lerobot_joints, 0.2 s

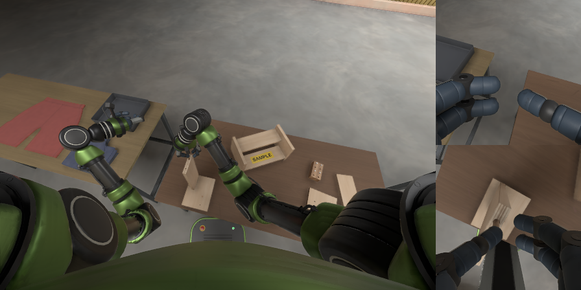R joints -39 18 107 36 -106 124, 422 127 361, 5 -4 -100, 35 -93 6, 12, tips 0 -15 145, 12 14 146, -12 14 146. L joints 38 5 127 68 -100 63, 550 369 484, 86 0 -51, 0 -100 0, 16, tips 0 17 130, 12 -16 130, -12 -16 130. Torso joints 824. Base. Head 0 60. Camera 100 2 1013, 50 0 -87, 0 -100 0
{"right_j1.pos": -39.4, "right_j2.pos": 18.4, "right_j3.pos": 106.7, "right_j4.pos": 35.5, "right_j5.pos": -106.3, "right_j6.pos": 124.0, "right_grip.pos": 9, "right_thumb_x.pos": 0.0, "right_thumb_y.pos": -14.6, "right_thumb_z.pos": 145.2, "right_index_x.pos": 11.5, "right_index_y.pos": 14.1, "right_index_z.pos": 146.5, "right_middle_x.pos": -11.5, "right_middle_y.pos": 14.0, "right_middle_z.pos": 146.2, "left_j1.pos": 38.4, "left_j2.pos": 5.4, "left_j3.pos": 126.9, "left_j4.pos": 68.2, "left_j5.pos": -100.3, "left_j6.pos": 62.8, "left_grip.pos": 12, "left_thumb_x.pos": 0.0, "left_thumb_y.pos": 17.0, "left_thumb_z.pos": 129.6, "left_index_x.pos": 11.5, "left_index_y.pos": -15.8, "left_index_z.pos": 130.3, "left_middle_x.pos": -11.5, "left_middle_y.pos": -15.6, "left_middle_z.pos": 130.3, "t1.pos": 824.1, "forward.pos": 0.0, "left.pos": 0.0, "turn_left.pos": 0.0, "pan.pos": 0.0, "tilt.pos": 60.2}

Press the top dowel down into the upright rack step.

{"right_j1.pos": -39.3, "right_j2.pos": 17.5, "right_j3.pos": 105.3, "right_j4.pos": 35.1, "right_j5.pos": -104.5, "right_j6.pos": 122.7, "right_grip.pos": 10, "right_thumb_x.pos": 0.0, "right_thumb_y.pos": -15.6, "right_thumb_z.pos": 145.3, "right_index_x.pos": 11.5, "right_index_y.pos": 14.2, "right_index_z.pos": 146.3, "right_middle_x.pos": -11.5, "right_middle_y.pos": 14.4, "right_middle_z.pos": 146.3, "left_j1.pos": 38.3, "left_j2.pos": 5.5, "left_j3.pos": 126.8, "left_j4.pos": 68.2, "left_j5.pos": -100.3, "left_j6.pos": 62.8, "left_grip.pos": 12, "left_thumb_x.pos": 0.0, "left_thumb_y.pos": 17.1, "left_thumb_z.pos": 129.5, "left_index_x.pos": 11.5, "left_index_y.pos": -15.9, "left_index_z.pos": 130.2, "left_middle_x.pos": -11.5, "left_middle_y.pos": -15.7, "left_middle_z.pos": 130.3, "t1.pos": 823.9, "forward.pos": 0.0, "left.pos": 0.0, "turn_left.pos": 0.0, "pan.pos": -0.1, "tilt.pos": 60.2}
